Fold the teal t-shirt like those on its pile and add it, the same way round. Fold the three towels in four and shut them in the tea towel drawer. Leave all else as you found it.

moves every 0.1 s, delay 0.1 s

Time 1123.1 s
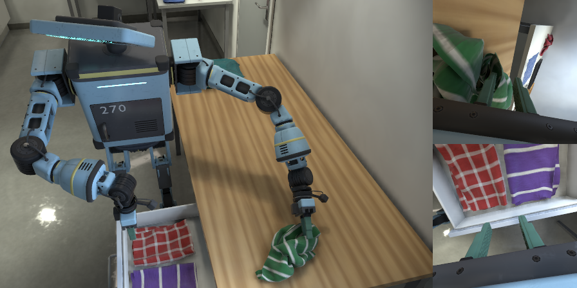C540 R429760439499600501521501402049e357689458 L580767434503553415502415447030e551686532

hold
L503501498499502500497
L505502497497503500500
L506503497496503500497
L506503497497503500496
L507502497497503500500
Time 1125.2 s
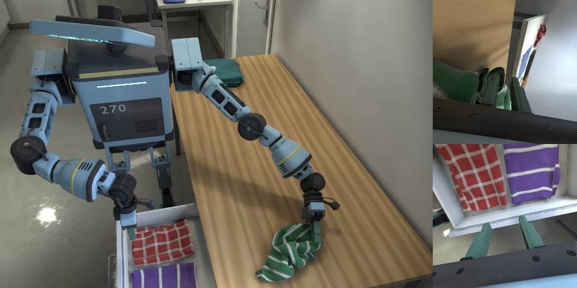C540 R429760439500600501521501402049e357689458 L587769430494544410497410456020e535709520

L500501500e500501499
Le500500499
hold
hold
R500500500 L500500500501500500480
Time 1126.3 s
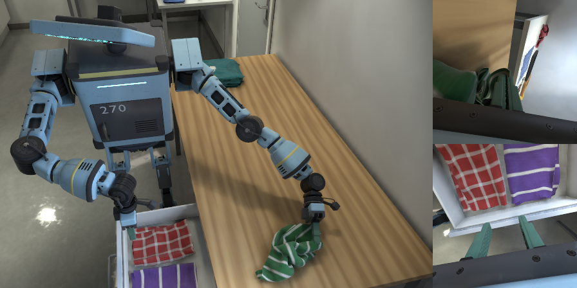C540 R429760438500600501521501402049e357689458 L587769430494545411497411455002e534710519

L501491493497496501500e525466508
L501488493498495501500e520469508
L497485490498495500500e513476506
L495483489498494501500e513475508
L490481489499495502500
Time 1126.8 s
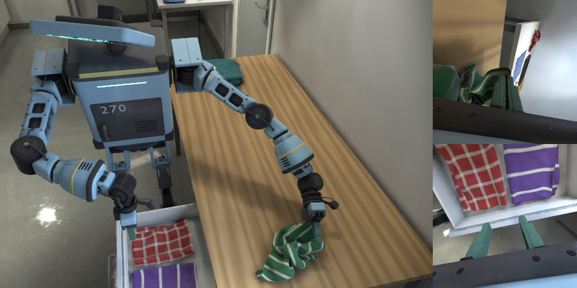C540 R429760438500600500521501402049e357689458 L587763426501541409501409459002e543697521

L486481491500497503500
L484479493500498503500
L483481495501499502500
L486482496503499502500
L493483498505496501500
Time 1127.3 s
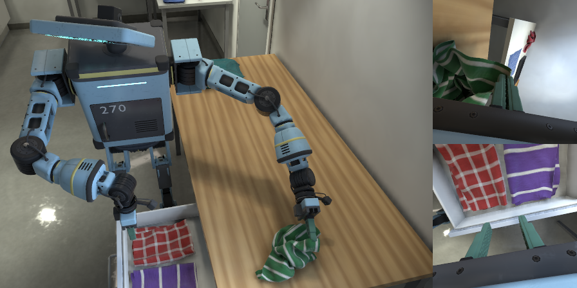C540 R429760439500600501521501402049e357689458 L579753422504542409506409458002e549685528

L498484500507493500500
L500484501508492500500
L500484502509493500500
L499485504510494500500
L497485506510495501500e501475500
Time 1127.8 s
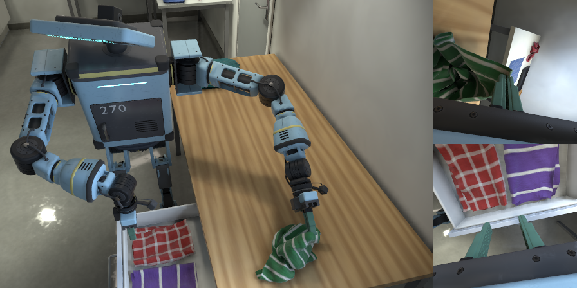C540 R429760439499600501521501402049e357689458 L578744422515554417511416447002e553676532

L495486508511496502500e501479504
L492486510511498502500e502485507
L488486512511499502500e503490510
L487486513511500502500e504495512
L485487514512501503500e503496511
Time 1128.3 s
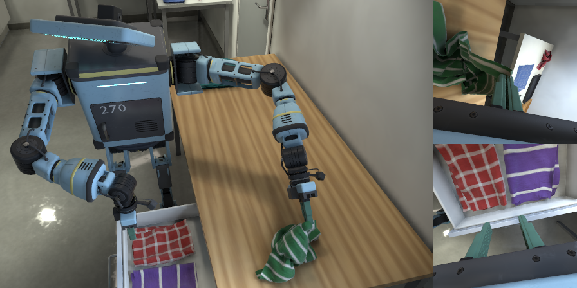C540 R429760438500600501521501402049e357689458 L575735427518569430516428433002e554667535

L484486515511502503500e503496510
L483483515511503503500e502493509
L482489517511503503500
L482486516510504503500
L482486518510505503500
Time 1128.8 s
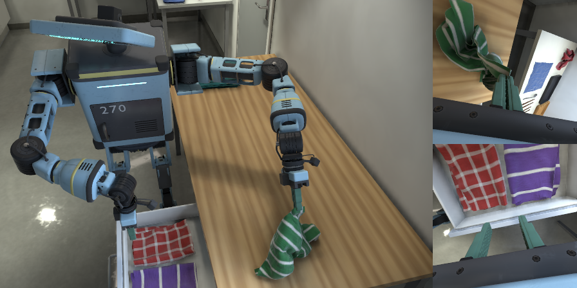C540 R429760439499600501521501402049e357689458 L566728436512583445516444419002e556664541

L481486519510506503500
L481487519510506502500
L481486519510506502500
L484489516509505502500
L492494509
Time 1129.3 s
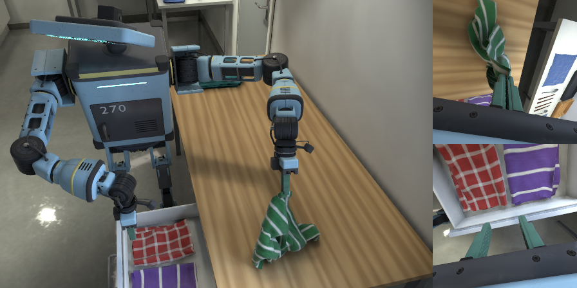C540 R429760438500600501521501402049e357689458 L556720446504591460508460409002e556661545

hold
L500500500
hold
hold
hold
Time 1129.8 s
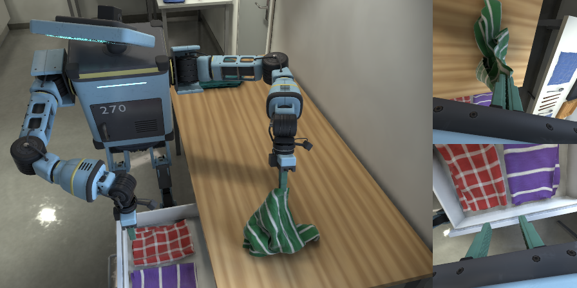C540 R429760438499600501521501402049e357689458 L555720447503593462507462408002e556661545

hold
hold
hold
hold
hold
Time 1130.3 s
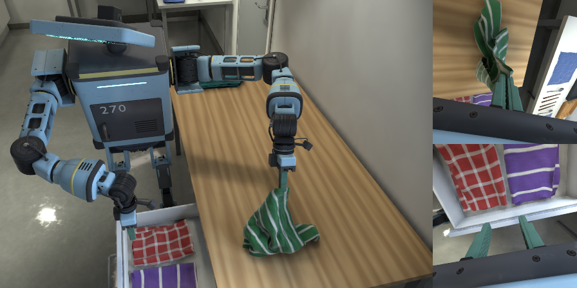C540 R429760438500600501521501402049e357689458 L555720447503592462507462408002e556661545

hold
hold
hold
hold
hold
hold
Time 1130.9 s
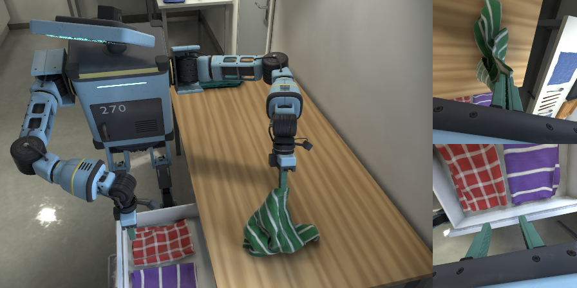C540 R429760438500600501521501402049e357689458 L555720447503592462507462408002e556661545

R499499500500501499500 L499497500
R498497499500501497500 L497494499
R497495499500502495500 L495491499
R496494499500503494500 L494488498501500500500
R495492499499504492500 L493485498501499500500
R494491499499504490500 L491481498e498490497
